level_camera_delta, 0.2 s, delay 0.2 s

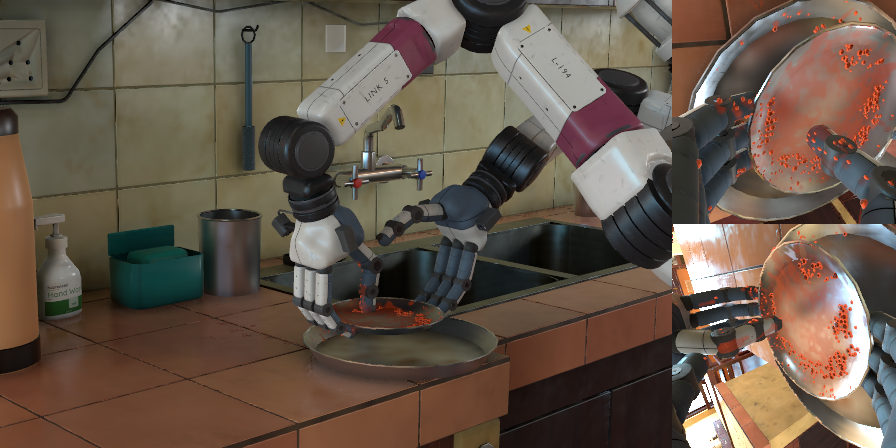R 101 327 1443, -65 59 -48, 47 81 36, 112, tips 0 -66 145, 23 64 147, 0 64 146, -23 64 147. L 23 366 1383, 29 93 23, 74 -37 56, 33, tips 0 26 144, 23 -24 147, 0 -24 146, -23 -25 147. Camera 590, 0 18 98, 100 -1 0

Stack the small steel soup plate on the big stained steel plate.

R518507480499497501485t500500500i500499500m500496501r500497501 L521507479500498499485t500500500i500502499m500506498r500500500
